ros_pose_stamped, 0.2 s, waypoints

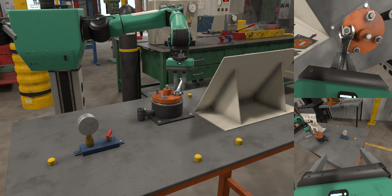R 445 -81 336, 47 70 -53, 82 -58 -4, 110. L 397 604 104, 0 1 -100, -35 -94 -1, 20. Base. Camera 1394 374 426, -94 8 -35, 9 100 -2
right_pose: {position: {x: 0.4445, y: -0.0810, z: 0.3362}, orientation: {x: -0.781, y: -0.393, z: -0.422, w: 0.239}}
right_gripper: {position: 0.1100}
left_pose: {position: {x: 0.3969, y: 0.6043, z: 0.1044}, orientation: {x: -0.984, y: 0.176, z: -0.001, w: 0.005}}
left_gripper: {position: 0.0199}
base: {forward: 0.0000, left: 0.0000, turn_left: 0.000}

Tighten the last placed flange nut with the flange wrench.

right_pose: {position: {x: 0.4445, y: -0.0813, z: 0.3362}, orientation: {x: -0.782, y: -0.393, z: -0.421, w: 0.239}}
left_pose: {position: {x: 0.4003, y: 0.6112, z: 0.1041}, orientation: {x: -0.973, y: 0.231, z: -0.001, w: 0.004}}
left_gripper: {position: 0.0000}
base: {forward: -0.0001, left: -0.0002, turn_left: 0.000}
